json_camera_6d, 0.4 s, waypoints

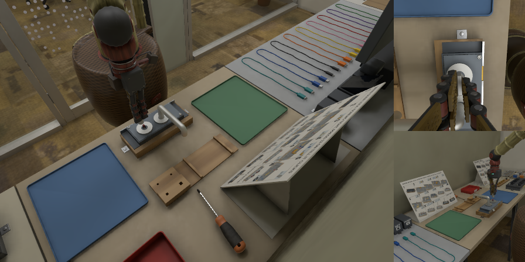R -181 -53 733, 1 64 77, -67 -57 48, 7. Base. Camera 1479, -1 -63 -77
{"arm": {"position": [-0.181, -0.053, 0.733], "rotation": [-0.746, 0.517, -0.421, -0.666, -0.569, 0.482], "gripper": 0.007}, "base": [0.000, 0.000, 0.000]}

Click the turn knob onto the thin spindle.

{"arm": {"position": [-0.176, -0.050, 0.741], "rotation": [-0.752, 0.517, -0.408, -0.658, -0.576, 0.485], "gripper": 0.000}, "base": [0.000, 0.000, 0.000]}
